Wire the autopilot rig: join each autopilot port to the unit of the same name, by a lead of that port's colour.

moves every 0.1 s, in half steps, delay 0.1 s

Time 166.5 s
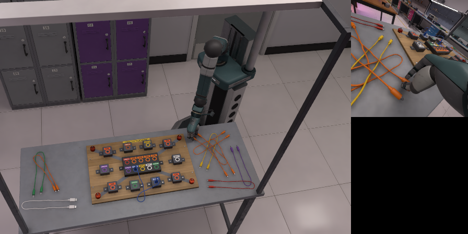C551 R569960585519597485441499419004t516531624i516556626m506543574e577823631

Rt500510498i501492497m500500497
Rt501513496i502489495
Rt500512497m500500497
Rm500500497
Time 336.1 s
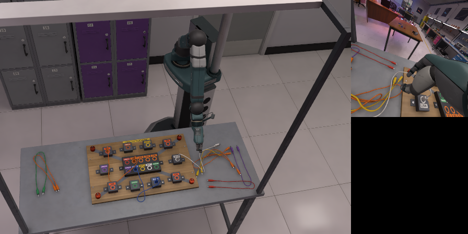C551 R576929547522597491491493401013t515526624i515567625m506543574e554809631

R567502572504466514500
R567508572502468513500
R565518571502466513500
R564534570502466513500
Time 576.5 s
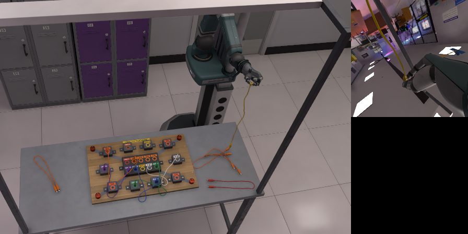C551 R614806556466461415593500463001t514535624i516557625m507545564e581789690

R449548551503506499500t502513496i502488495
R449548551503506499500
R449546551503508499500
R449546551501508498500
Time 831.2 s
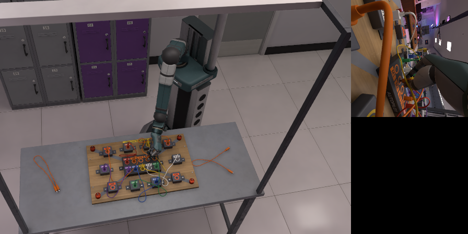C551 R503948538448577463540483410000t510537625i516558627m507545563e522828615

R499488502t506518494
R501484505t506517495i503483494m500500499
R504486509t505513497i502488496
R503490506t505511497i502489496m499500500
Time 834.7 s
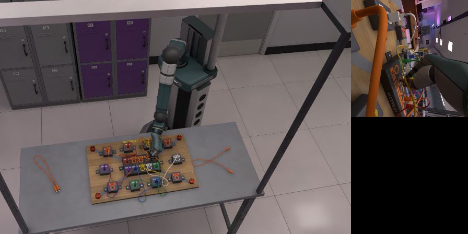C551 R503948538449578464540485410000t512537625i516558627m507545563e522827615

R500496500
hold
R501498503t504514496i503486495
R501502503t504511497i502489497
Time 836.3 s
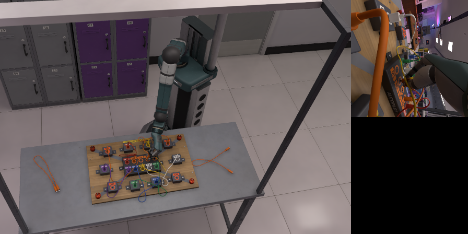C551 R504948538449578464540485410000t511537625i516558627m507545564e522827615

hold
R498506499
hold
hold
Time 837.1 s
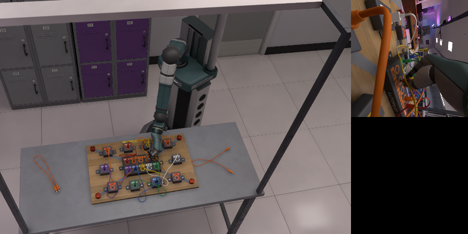C551 R503948538449578464540484410000t511538625i517558627m507545563e522827615

hold
hold
hold
R495506504
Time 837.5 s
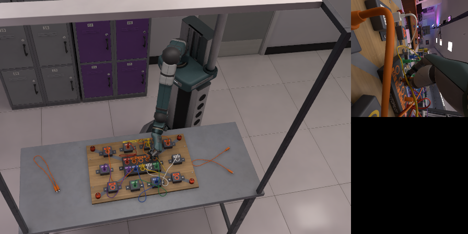C551 R504948538449578463540484410000t511541625i520559628m507545563e522828615

R493506505
Rt506515495i499480493
hold
Ri498480493
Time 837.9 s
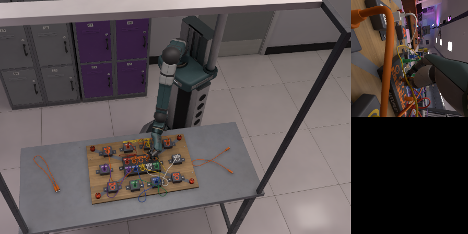C551 R503948538448578464540484410000t511541625i520559628m507545563e522828615

Rt505514495
R495506504
hold
hold
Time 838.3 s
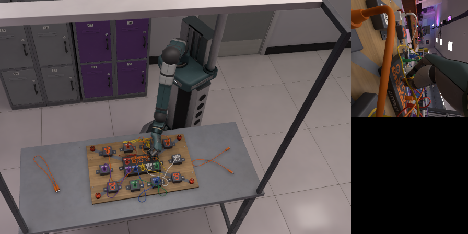C551 R503948539448578464540485410000t511539625i515559627m507545563e522828615

R496506502500500500500
hold
R498508503
R498508503
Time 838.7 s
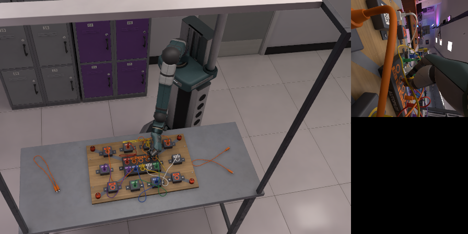C551 R503948539448577463540484410000t511539625i515559627m507545563e522828615

hold
R496508502
hold
hold
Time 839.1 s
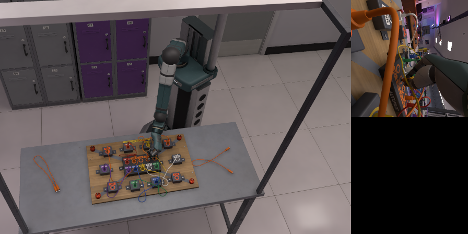C551 R503948539448577463540484410000t511539625i515560627m507545563e522828615

Rt506517494i504478493
R498510503
hold
hold
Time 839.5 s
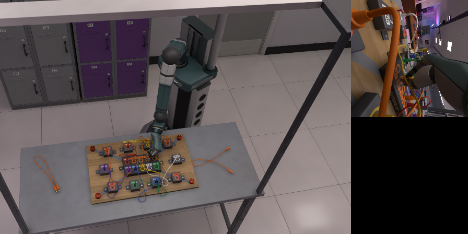C551 R503948539448577463540484410000t512540625i517559628m507545563e522828615

R496510502
hold
hold
R496512502t505518494i502477492
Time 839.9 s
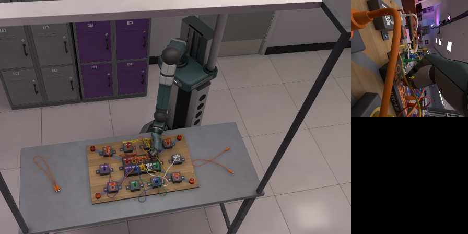C551 R503948539448577463540484410000t512540625i517559628m507545563e522828615

hold
R496512502
hold
R496514502
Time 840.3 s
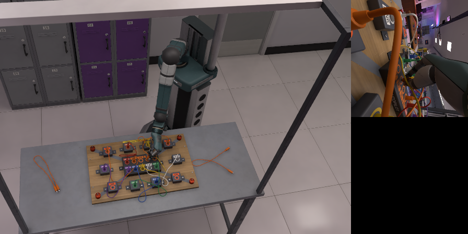C551 R503949539448577463540484410000t512540625i518559628m507545563e522828615

hold
hold
hold
R496514507
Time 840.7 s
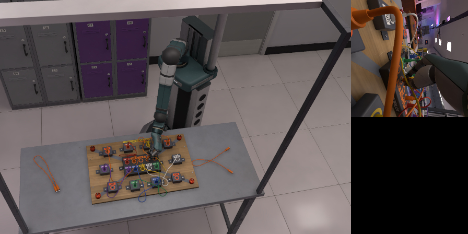C551 R503949539448577463540483410000t511540625i518559628m507545563e522828614

hold
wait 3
R495514504
hold
hold
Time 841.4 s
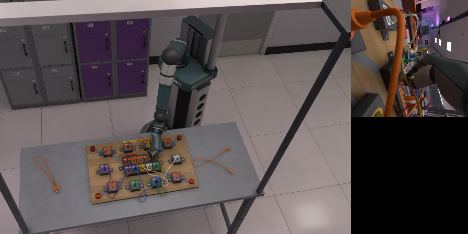C551 R503949539448577463540483410000t511540625i518559628m507545563e522828614

R494516506
Rt505518493i501476491
R493516505
hold
R494516506
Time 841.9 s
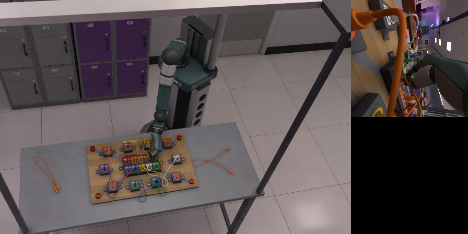C551 R503949539448577463540483410000t511542624i521560628m507545563e522829614

hold
R494516506
hold
hold
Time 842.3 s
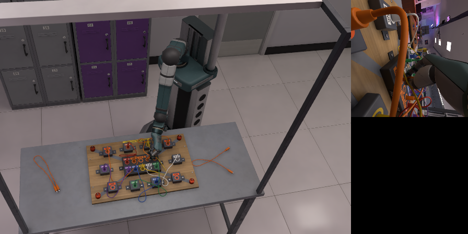C551 R503949539448577463540483410000t511543624i522561628m507545563e522829614

R494506506t506512496i498477492m500500501
R493500505t505502499i497485495m500499505
R493500505t504490500i496497497m499501507
R493500505503502499500t503488500i496505498m499499509
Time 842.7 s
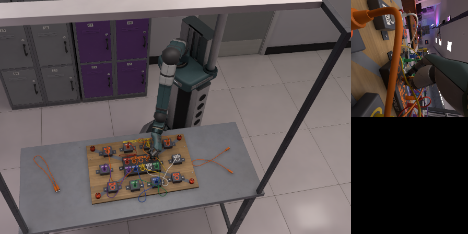C551 R503949539448577463540484410000t513540625i519560628m507544566e522828615

R496502502t502490500i498507498m500500507
Rt501491500i498505498
Rm500500502
R500500500500500500500i499499500
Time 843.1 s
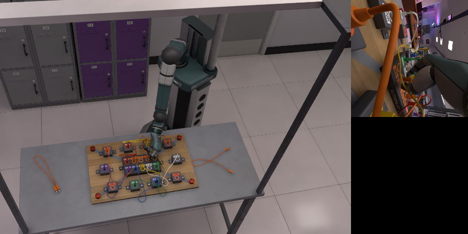C551 R502949540448578464539485409012t515528624i516565625m507544574e522828615

hold
R501498498502498501500
R502494497505496503500
R501492494511494504500t500501500
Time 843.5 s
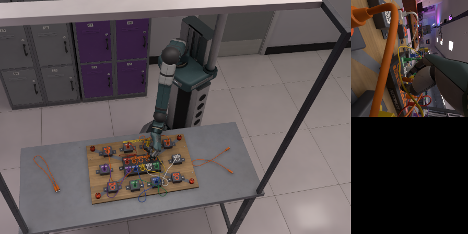C551 R503949539448578465540486410013t516526624i515565625m506544574e522828615

R501490494515494506500t500502500
R499490495513494505500t500503500
R499492497509496505500
R498498499503498502500
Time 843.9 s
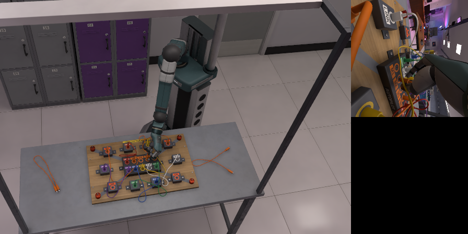C551 R503947538447579469544495411010t516529624i515564625m506544574e523825616

R500500500
Rt499504500i500495500
hold
Ri500495500
Rt500504500i500495500
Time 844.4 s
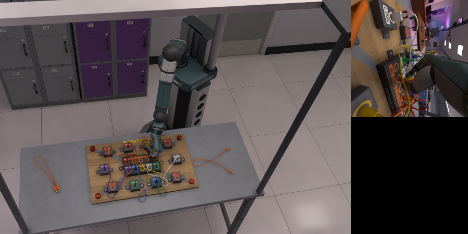C551 R503947538446579470545496411006t515531624i516561626m506544574e523825617

Rt500504500i500495500
Rt500499500i500495500
Rt501503499i501496498
Rt501509497i501491496m500500497
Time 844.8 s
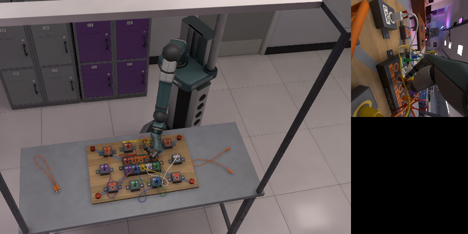C551 R503946538446579470545496411003t515533625i516558626m506544574e523825617

Rt502515495i502487494
Rt501515495m500500497
Rm500500497
Rm500500497
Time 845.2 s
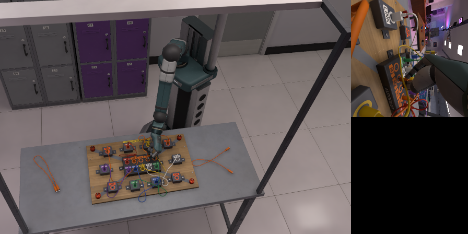C551 R503947538446579470545496411001t515534624i516556625m506544572e523825617

Rm500500497
Rm500500497
hold
Rt502515495i503486495m500500497
R500502500t502516495m500500497
R500504500i503485494
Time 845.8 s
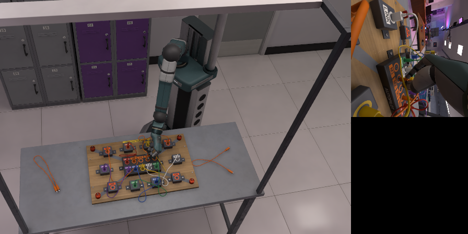C551 R503947538446579470545496411001t515534624i516556625m506544567e523825617

Rm500500497
R502506501
R502508501
R499510502
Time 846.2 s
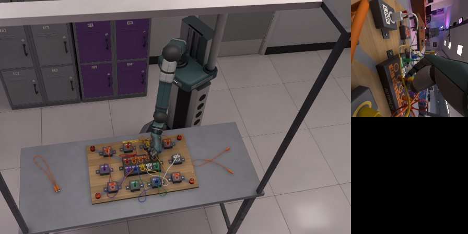C551 R503947538446579469545496411000t515535624i517557625m506544563e523825616

hold
R499508502
hold
hold
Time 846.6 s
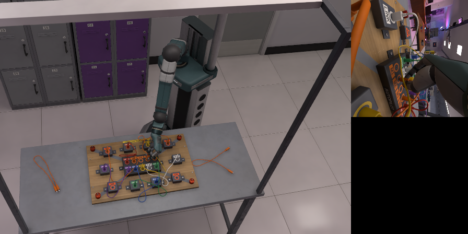C551 R503947538446579469545496411000t514535624i517557625m506544563e523825616

hold
Rt504515495m500501500
Rt505519493i502481492
R501510503t505520493i502480491
R501512503i503480491
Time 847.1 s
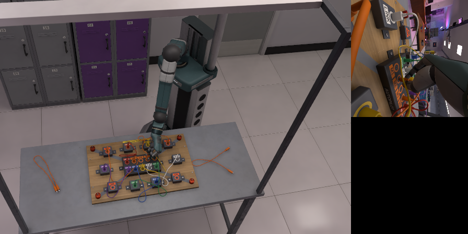C551 R503947538446579469545496411000t514535624i516556625m506545563e523825616

R499514502
R498516503t505518493i496479490
R497516505
Rt509518493
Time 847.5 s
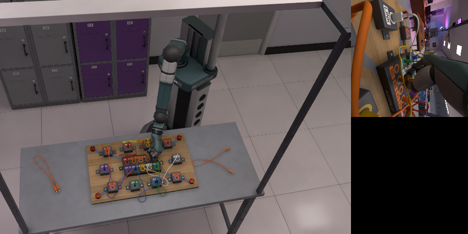C551 R503947538446578469545495411000t512537623i520556625m506545563e523826616

R495514504
Ri502480491
hold
Rt511520492i503481492
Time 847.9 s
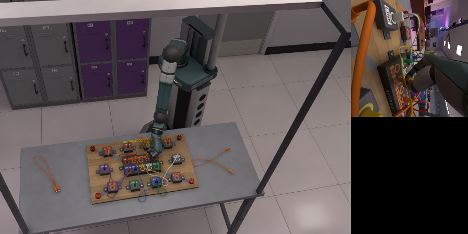C551 R503948538446578469545495411000t512536624i516556625m506545563e523826616

hold
hold
R497518505t502518493i496480491
R496520507
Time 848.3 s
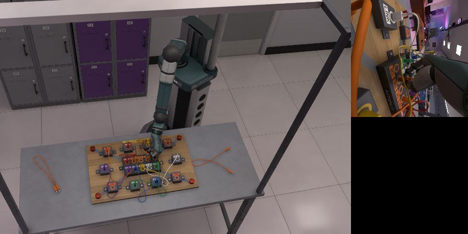C551 R503947537446578468545495411000t515537623i526555625m506545563e523826616

R496522507
hold
R493520505
R493522505
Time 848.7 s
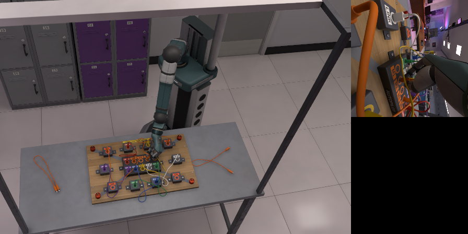C551 R503948538446578468545495411000t511538623i520556625m506545563e523826616

hold
hold
R491520507
R490520508
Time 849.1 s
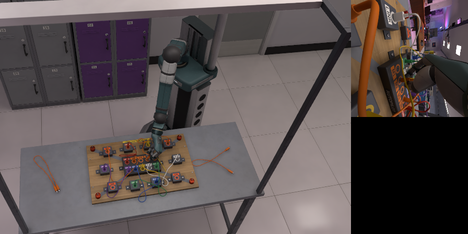C551 R503948538446578468545495411000t510538622i520556625m506545563e523827615

R489520510t507515495i499481492
hold
hold
Rt506518494i504479492
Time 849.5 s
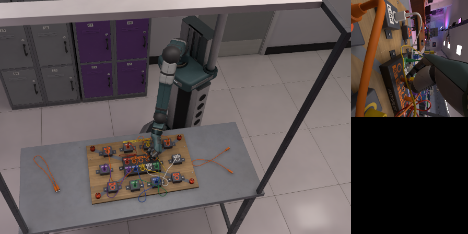C551 R503949538446578469545495411000t511537623i516557625m506545563e522827615

R494514506
hold
hold
R494516506503502499500t506519493i504477490
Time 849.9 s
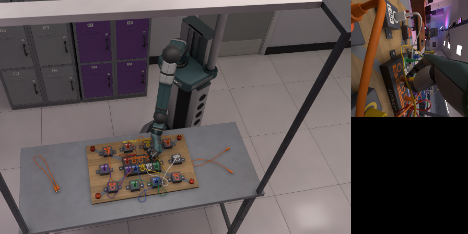C551 R503949538446578469545495411000t511537623i516558626m506545563e522827615

hold
R493518508t506519493i504476490
hold
R493520508
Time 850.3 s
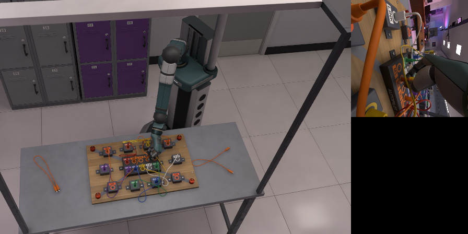C551 R503949539446578469545495411000t511538623i516558626m506545563e522827615

hold
R493518505
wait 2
R493514505t508528487i507466483
R493508505t508529486i507465482
R491504504t507521491i505473488m500500502
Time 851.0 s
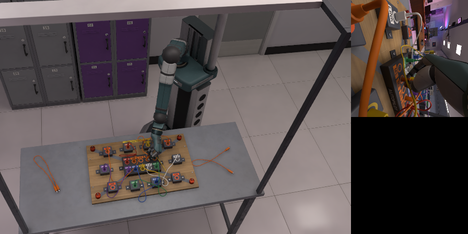C551 R503949539446578469545495411000t511538623i516559626m506545563e522827615

R492500502t505504498i502491496m500499506
R494500503t503492501i499504499m500497508
Rt503491501i499506499m500499508
Rt503490502i498506500
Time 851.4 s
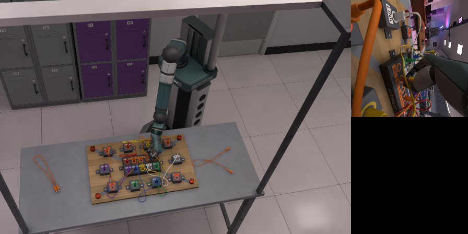C551 R503949539446579470544496411000t513537623i516560626m506544568e522826616

Rt501495501i499504500m500500502
Rm500500502
R500500500t500501500i500499500
R503498502
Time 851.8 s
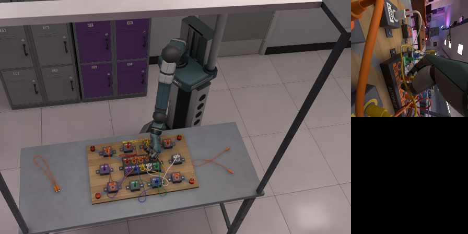C551 R502949539446579470544496410011t515529624i515566625m506543573e522826616

R514484508500498500500
R525464512500496500500
R529438514499496497500
R532424512499500495500t500495500i500504500
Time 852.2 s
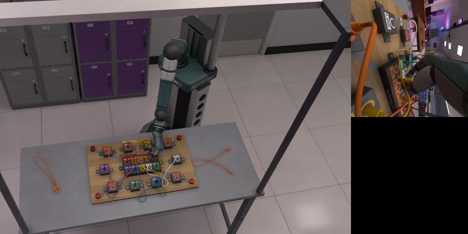C551 R505944541447579469546496411010t516529625i515565625m506543574e524823618

R547432507496504484500
R563450502490510473500
R573468499489512468500
R576480496491512464500
